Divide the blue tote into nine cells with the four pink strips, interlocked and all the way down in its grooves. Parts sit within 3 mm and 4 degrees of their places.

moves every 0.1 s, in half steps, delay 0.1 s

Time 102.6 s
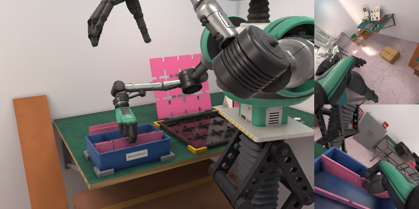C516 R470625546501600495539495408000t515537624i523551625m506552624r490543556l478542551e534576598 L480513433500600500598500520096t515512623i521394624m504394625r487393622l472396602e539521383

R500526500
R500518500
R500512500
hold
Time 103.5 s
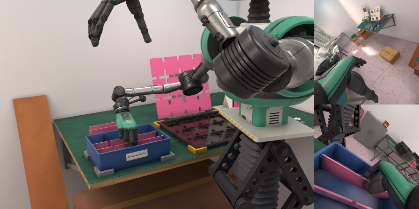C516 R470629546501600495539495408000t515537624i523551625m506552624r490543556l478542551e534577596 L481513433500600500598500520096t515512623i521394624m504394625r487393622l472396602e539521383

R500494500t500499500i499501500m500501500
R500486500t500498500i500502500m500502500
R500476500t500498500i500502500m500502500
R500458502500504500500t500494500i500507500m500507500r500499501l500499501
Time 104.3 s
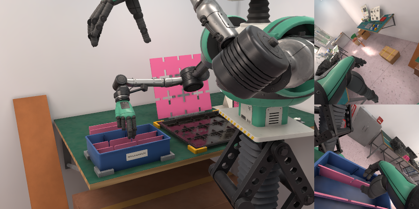C516 R468617548500600495524495403028t515524624i523567625m506567624r490540560l478540553e536574600 L480513433500600500598500520096t515512623i521394624m504394625r487393622l472396602e539521383

R481484531498560500500r500500502l501500503
R481492529500560500500r500500502l500500503
R481496529500560500500r500500502l500500502
R481498529500560500500r500500502
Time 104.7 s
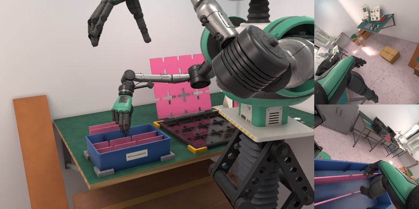C516 R464614554498600495479494402033t515523624i524570625m506571625r490540563l478540558e545572606 L481513433500600500598500520096t515512623i521394624m504394625r487393622l472396602e539521383

R481498529500560500500r500500502
R479498529500560502500r500500502
R479498529500562502500l501499501e535514494
R481498529500562500500
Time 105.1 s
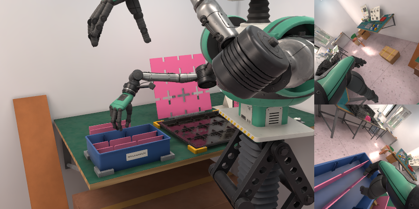C516 R460613561495600495439493421033t515523624i524570625m506571625r490540566l478540559e553573607 L480513433500600500598500520096t515512623i521394624m504394625r487393622l472396602e539521383

R481498529500560500500
R481498529502560500500
R481498529502560500500
R479498527500560502500
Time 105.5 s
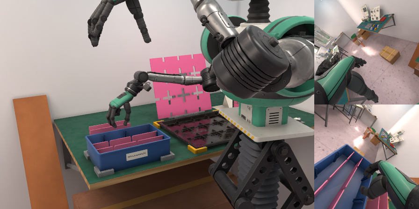C516 R455613567494600498410493457033t515523624i524570625m506571625r490540566l479539560e559576605 L481513433500600500598500520096t515512623i521394624m504394625r487393622l472396602e539521383

R479500527500562502500
R481500527502562500500e490538460
R479498527502560500500
R480498525502560500500
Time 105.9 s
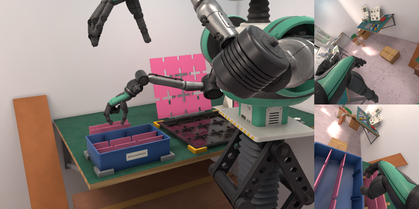C516 R451612574492600500400492501033t515523624i524570625m506571625r490540566l479539560e559583598 L481513433500600500598500520096t515512623i521394624m504394625r487393622l472396602e539521383

R479498527502562500500
R479498527502562500500
R479498527502560498500
R480500525500560498500
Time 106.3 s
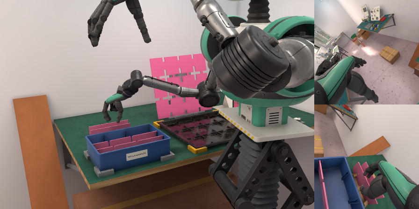C516 R446612580492600504411491545033t515523624i524570625m506571625r490540566l479539560e553589590 L480513433500600500598500520096t515512623i521394624m504394625r487393622l472396602e539521383

R480500525500560500500
R480502523502558500500
R482508521502554498500
R485516518502544498500
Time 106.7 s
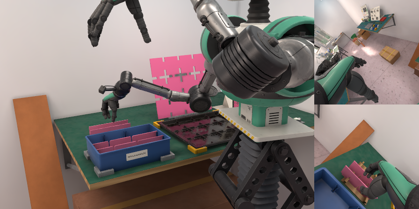C516 R442612586494600506439491579033t515523624i524570625m506571625r490540566l479539560e542592581 L480513433500600500598500520096t515512623i521394624m504394625r487393622l472396602e539521383

R488522514502534498500
R492524509502522498500
R497520504500510500500
R500510502
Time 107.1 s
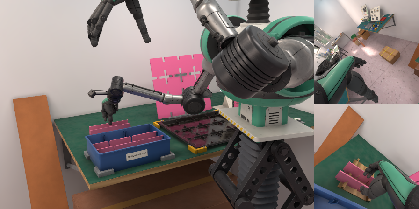C516 R440617589496600508458491590033t515523624i524570625m506571625r490540566l479539560e535592575 L480513433500600500598500520096t515512623i521394624m504394625r487393622l472396602e539521383

R500504500
hold
hold
R498506498502500500500t500502500i500498500m500497500
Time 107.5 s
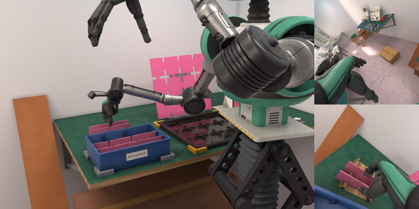C516 R440618589496600508458491590033t515523624i524570625m506571625r490540566l479539560e535592575 L481513433500600500598500520096t515512623i521394624m504394625r487393622l472396602e539521383

R497514493t500504500i500496500m500495500
R499522496502500498500m500495500
R500526498t500503500i500496500m500495500
R500526500t500503500i500496500m500495500
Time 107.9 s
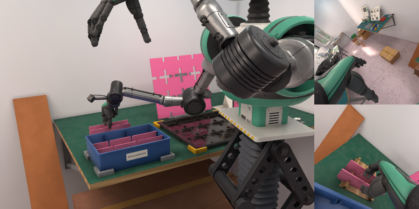C516 R439622589497599510458490590025t515526624i524567625m506566625r490540566l479539560e535592574 L480513433500600500598500520096t515512623i521394624m504394625r487393622l472396602e539521383

R502522500i500496500m500495500
R500514500t500503500i500496500m500495500
R500508500t500503500i500496500m500495500
Rt500503500i500496500m500495500
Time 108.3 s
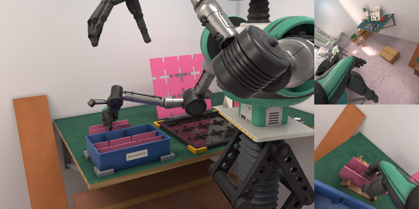C516 R439626589497599509458490590017t515529624i524562625m506560626r490540566l479539560e536593573 L480513433500600500598500520096t515512623i521394624m504394625r487393622l472396602e539521383

Rt499503500i500496500m500495500
Rt499504500i500495500m500495499
Ri500495500m500495499
Rt500504500i500495500m500496500
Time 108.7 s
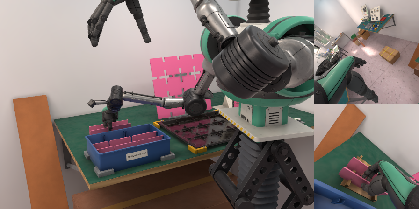C516 R439626589497599509458490590007t515533624i524557625m506554625r490540566l479539560e536593573 L480513433500600500598500520096t515512623i521394624m504394625r487393622l472396602e539521383

Rt500504500i500495500m501500500
Rt500504500i500496500
Rt501500500i500499500m500499499
Rt501505498i499498498m499495498r500500499l500500499
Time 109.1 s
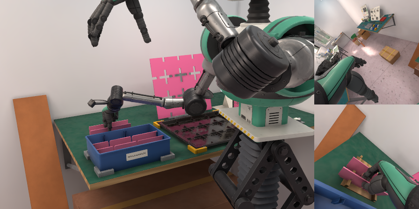C516 R439626589497599509458490590002t515536624i524552626m507553625r490540566l479539560e536593573 L480513433500600500598500520096t515512623i521394624m504394625r487393622l472396602e539521383

Rt501510496i498495497m499492497r500500497l500500497
Rt501514495i498494497m499492496l501500497
Rt501513496r500500497
R500496498r500500497l501501497
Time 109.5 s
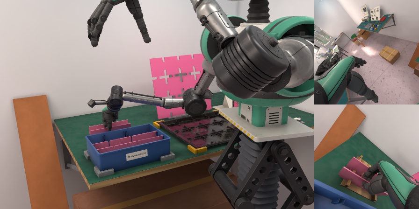C516 R439626589497599509458490590000t515537624i523551625m506551625r490540563l479539557e536593573 L480513433500600500598500520096t515512623i521394624m504394625r487393622l472396602e539521383

R500486498m500493497e499496508
R500472500r500500497
R500452500r500500497l500500498
R500434500
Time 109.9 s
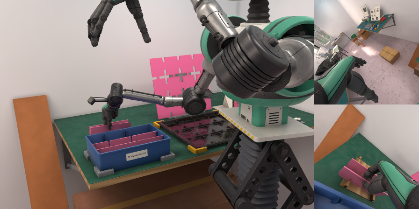C516 R439622588497599509458490590000t515538624i523551625m507552625r490540560l479540555e536592574 L480513433500600500598500520096t515512623i521394624m504394625r487393622l472396602e539521383

R500414498500498500500r500501497l500500498
R501406492500490500500
R504424472498470500500
R510452451496450497500r500501499l500501499e518496525
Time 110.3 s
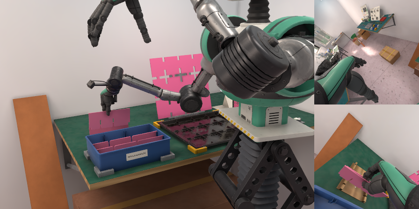C516 R440604587496599509453490587000t515538624i523551625m507551625r490540557l479540552e532590576 L480513433500600500598500520096t515512623i521394624m504394625r487393622l472396602e539521383

R512476441496438497500
R512490439496436497500
R512498441496436497500r499501499l500501499
R512500439498436498500
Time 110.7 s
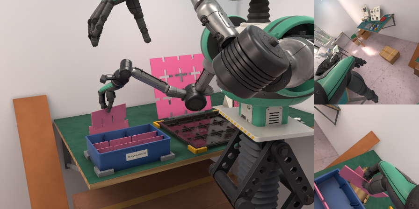C516 R442599574495600505419493558000t515538624i523551625m507551625r490541557l478541551e537590581 L481513433500600500598500520096t515512623i521394624m504394625r487393622l472396602e539521383

R510502439498436498500
R510502439497436495500
R510500439497436495500
R510502439498436498500
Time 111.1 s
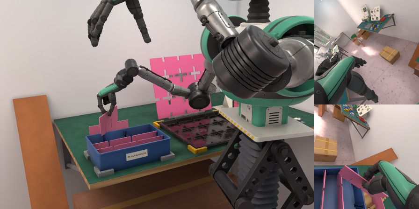C516 R444599561496600502401495515000t515538624i523551625m507551625r490542556l478542551e542589585 L480513433500600500598500520096t515512623i521394624m504394625r487393622l472396602e539521383

R510504441498438498500
R509506445498444498500
R507512455498454498500i499496498m499493496r500501500
R505520466498464498500
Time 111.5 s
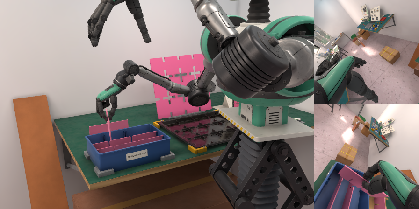C516 R447600548497600501404497472000t515538624i523552625m507551625r490542556l478542551e541587588 L480513433500600500598500520096t515512623i521394624m504394625r487393622l472396602e539521383

R503524478498476498500
R502522490
R503514496500496500500
hold
